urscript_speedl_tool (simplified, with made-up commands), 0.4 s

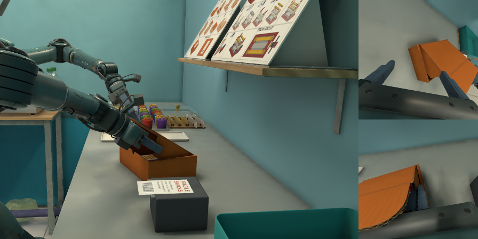R -52 258 905, 72 56 40, 46 5 -89, 2. L -151 223 1185, 54 72 -45, -7 -49 -87, 110. Base. Camera 361, 1 19 98, 100 -4 0

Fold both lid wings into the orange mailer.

right: speedl(in_tool([0.000, 0.000, 0.000, 0.00, 0.00, 0.00]), a=5)
right: rq_move(254)
left: speedl(in_tool([0.041, -0.033, 0.034, -0.66, 0.01, 0.27]), a=5)
left: rq_move(0)
set_base([0.000, 0.000, 0.000])
